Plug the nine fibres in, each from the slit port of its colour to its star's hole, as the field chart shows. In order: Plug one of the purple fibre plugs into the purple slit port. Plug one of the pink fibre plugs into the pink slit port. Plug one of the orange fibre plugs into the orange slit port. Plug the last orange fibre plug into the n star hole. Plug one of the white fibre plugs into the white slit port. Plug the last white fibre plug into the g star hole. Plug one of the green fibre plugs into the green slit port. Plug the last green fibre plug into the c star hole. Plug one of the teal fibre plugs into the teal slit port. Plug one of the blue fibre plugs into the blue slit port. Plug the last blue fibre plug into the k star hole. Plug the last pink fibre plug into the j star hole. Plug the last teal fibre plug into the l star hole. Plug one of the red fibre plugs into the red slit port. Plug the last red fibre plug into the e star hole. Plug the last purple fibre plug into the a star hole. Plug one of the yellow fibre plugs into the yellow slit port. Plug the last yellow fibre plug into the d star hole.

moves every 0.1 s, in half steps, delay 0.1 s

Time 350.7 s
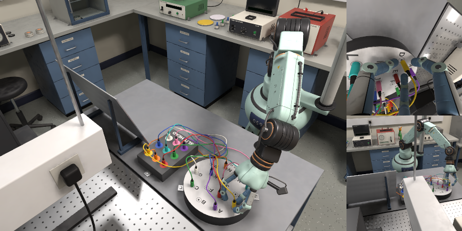C538 R538671359466592481422461451034t500477646i522513646m477514646e588582447

R496496495513500471500
Rt500503499i497498499m502499499
Rt500507498i493496497m507496497
R500500500t500500501i499500500m501499500
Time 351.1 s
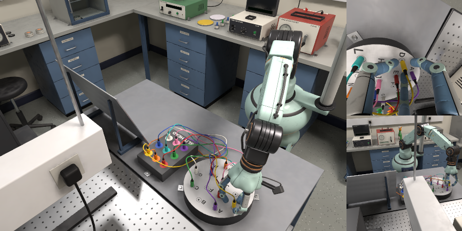C538 R538670358478597486418474449026t500480645i518511646m481511646e584587444

Rt500502501i497498501m502499501
Rt500502501m501499501
R502500499t500504500i497498500m503498500
Rt500505500i496497500m504498500
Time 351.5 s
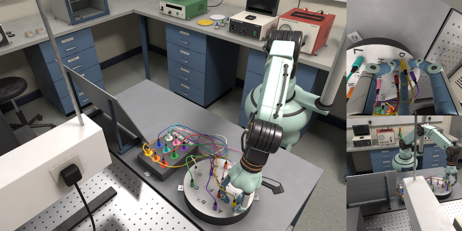C538 R538670358478597486418474449020t500483646i516509647m483510646e584587444

Rt500504500i496497500m504498500
Rt500504500i496498500m504498500
Rt500505500i495498500m504498500
Rt500499500i495498500m504498500
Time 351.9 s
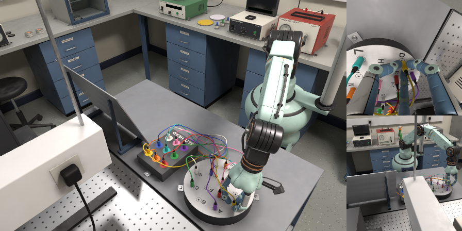C538 R538670358478597486418474449011t500487647i512507647m487507646e585587444

Rt500499500i499500500m504498500
Rt500506497i493496496m506497497
Rt500517492i481489487m518490488
Rt500525485i471483476m528484477
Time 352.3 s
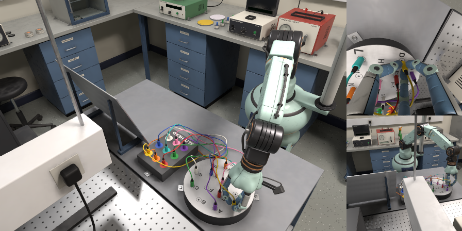C538 R538670358478597486418474449008t500488646i510506647m490506646e585587444

Rt500520489i476486482m522487483
Rt500520488i475486481m523487482
Rt500523486i472484478m526485479
Rt500525484i470483475m529484476
Rt500526483i469482473m530483474
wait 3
R497500500
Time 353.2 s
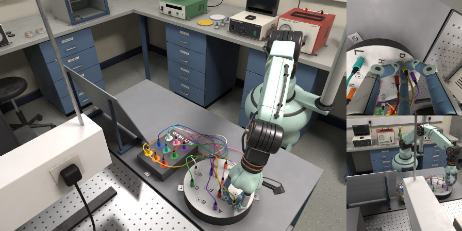C538 R539670358479597486418475449006t500490646i509505646m490506646e585587444

R497506500
R497510500
R497516500
R497522500
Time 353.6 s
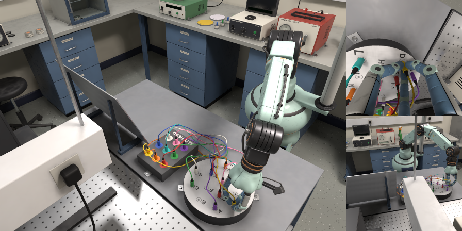C538 R539671358478597486418474449005t500490645i509506646m490506645e584587444

R497524500
R497526500
R497526500
hold
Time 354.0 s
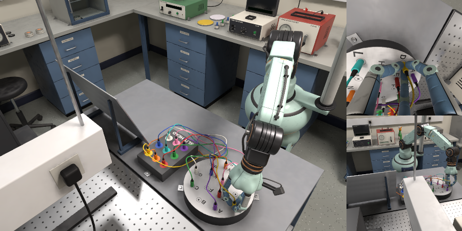C538 R539673358478597486418474450005t500490645i509506646m490506645e584587443

R496512498
R496506498
hold
hold
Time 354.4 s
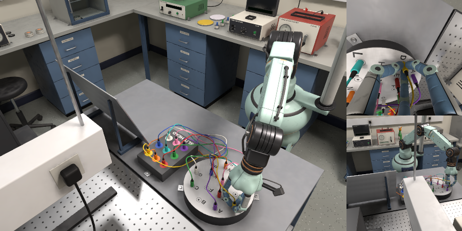C538 R539672358478597486418474449005t500490645i509505646m490506645e584587443

Rt500509494i484491488m514492490
Rt500491497i507504499m493504499
hold
Rt500491497i507505499m493505499
Rt500490501i507505501m495504501
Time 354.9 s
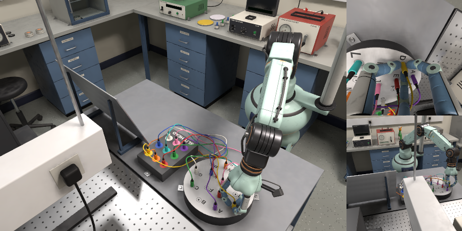C538 R538673358478597486418474449019t500482642i515509644m485509644e584588443

Rt500495503i502501501m499501502
Rt500498504i499499502m501499502
Rt500501505
Rt500503505m502498501
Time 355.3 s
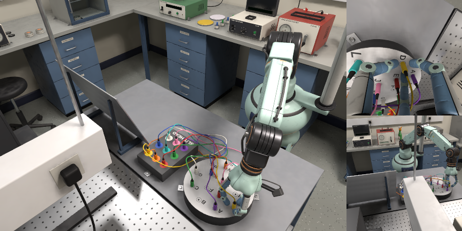C538 R538673358478597486418474449023t500479645i516510646m484510646e584588443

hold
Rt500499503
Rt500494502
R497504500t500495499i504502500m496503500
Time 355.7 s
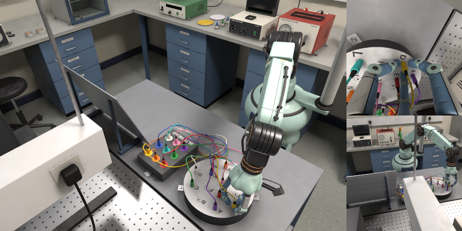C538 R539672358478597486418474449019t500483648i515509646m485508647e584588443

R501488502t500487498i509505500m491506500
R505464506t500486498
R511430512t500492499m493504500
R519410516t500499500m495502500
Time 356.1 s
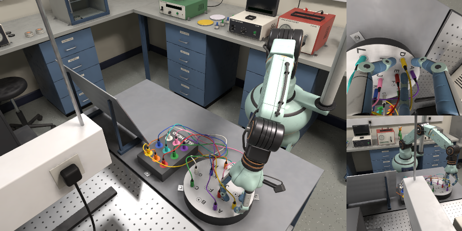C538 R539665359478597486418474449040t500469646i523513646m477514646e586584446

R535406529t500502501
R550410543t500502501m499500500
R567426555m501500500
R581442565t500501500
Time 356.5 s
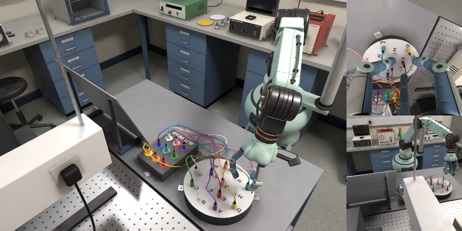C538 R550646368478596486418474449041t500471647i524514646m475514646e593570457

R589460569
R592470572
R594474572
R594476572
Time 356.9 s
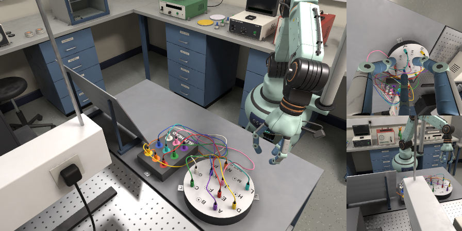C538 R569638383478596485418473450040t500472647i524514646m476514646e602557474

R588480567
R575482559
R561486547
R549490536
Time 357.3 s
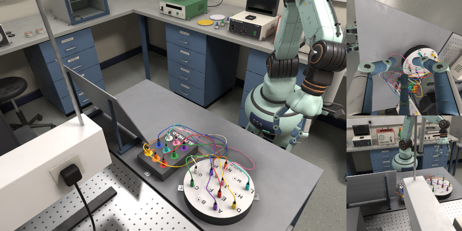C538 R586634396478596485418473450040t500472647i524514646m476514646e606551488

R536492526
R526494518
R515496511
hold
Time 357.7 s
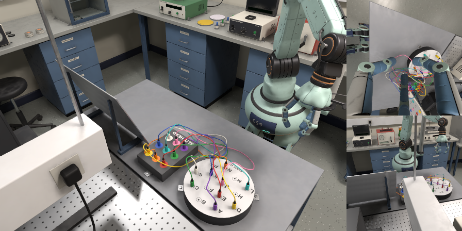C538 R592633400478597486418474449040t500472647i524514646m476514646e607550493

hold
hold
hold
hold
